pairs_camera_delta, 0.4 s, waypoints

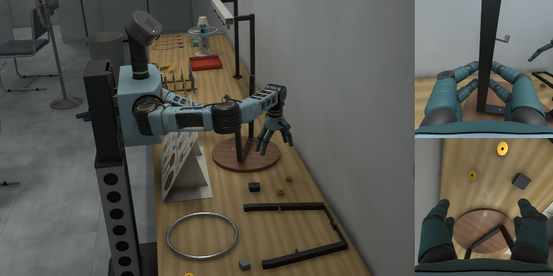R 262 31 1837, 5 89 46, -88 25 -39, 112, tips 19 -66 131, 19 66 131, -19 66 131, -19 -66 131. L 194 -97 2122, 95 10 -30, -32 23 -92, 12, tips 18 15 130, 19 -13 130, -19 -15 130, -19 13 130. Base. Camera 1025, -5 -89 -46

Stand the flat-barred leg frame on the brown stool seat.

R: position x=+0 y=+0 z=+0 | L: position x=+0 y=+11 z=+5 rotation rx=-0.9 ry=-0.1 rz=+0.3 grip=-12 thumb thumb_x=+1 thumb_y=-37 thumb_z=-25 index index_x=+0 index_y=+48 index_z=-52 middle middle_x=+0 middle_y=+50 middle_z=-59 ring ring_x=+0 ring_y=-48 ring_z=-47 | base forward=+0 left=+0 turn_left=+0.0
